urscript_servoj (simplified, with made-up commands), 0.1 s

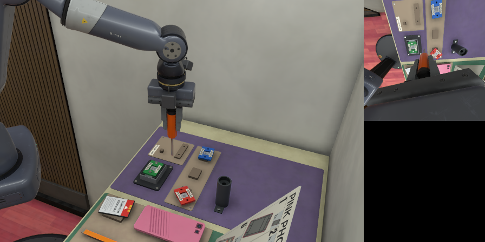R joints 19 36 74 0 69 104, 530 -159 197, 0 0 -100, 84 -54 0, 23. Torso joints 524. Base. Camera 267 -829 714, 33 75 -57, 92 -39 1
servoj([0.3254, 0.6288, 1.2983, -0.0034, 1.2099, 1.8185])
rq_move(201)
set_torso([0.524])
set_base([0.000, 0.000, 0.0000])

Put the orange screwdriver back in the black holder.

servoj([0.3584, 0.6765, 1.2025, -0.0014, 1.2575, 1.3224])
rq_move(221)
